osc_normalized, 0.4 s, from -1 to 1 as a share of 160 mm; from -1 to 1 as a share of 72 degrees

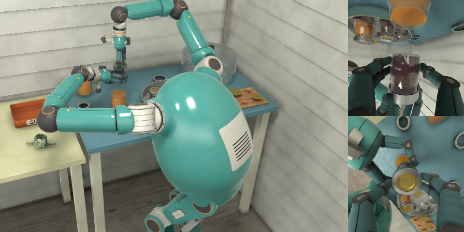R 443 -48 246, 1 -1 -100, 58 -81 1, 54, tips 0 -35 145, 12 37 147, -12 36 146. L 447 -46 191, -9 -93 -35, 100 -9 0, 53, tips 0 35 145, 12 -35 146, -12 -35 146. Base. Camera -673 1162 1058, 46 -69 -55, -81 -58 5

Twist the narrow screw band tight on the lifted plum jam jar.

[0.002, 0.002, -0.003, 0.002, -0.003, -0.377, 0.38, 0.000, 0.000, 0.000, 0.000, 0.000, 0.000, 0.000, 0.000, 0.000, 0.000, 0.000, 0.000, 0.000, 0.000, 0.000, 0.39, 0.000, 0.000, 0.000, 0.000, 0.000, 0.000, 0.000, 0.000, 0.000, 0.000, 0.000, 0.000]
